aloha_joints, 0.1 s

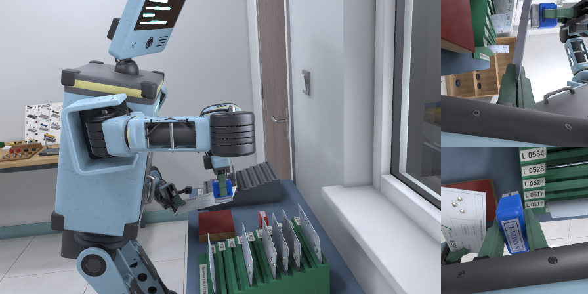R joints 108 33 -100 134 84 -80 -84, 302 -94 208, 3 5 -100, 9 -99 -4, 26. L joints -22 42 -34 120 -23 32 -79, 167 73 101, 44 -89 10, -29 -4 96, 0. Torso joints 488. Base. Camera 260 -1280 681, 4 96 -27, 99 -6 -8
[-0.386, 0.727, -0.588, 2.094, -0.395, 0.563, -1.380, 0.00, 1.878, 0.575, -1.745, 2.336, 1.464, -1.395, -1.464, 0.24, 0.488, 0.000, 0.000, 0.000]

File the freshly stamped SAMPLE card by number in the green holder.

[-0.275, 0.799, -0.646, 2.124, -0.469, 0.569, -1.346, 0.00, 1.949, 0.702, -1.692, 2.360, 1.586, -1.444, -1.570, 0.00, 0.488, 0.000, 0.000, 0.000]
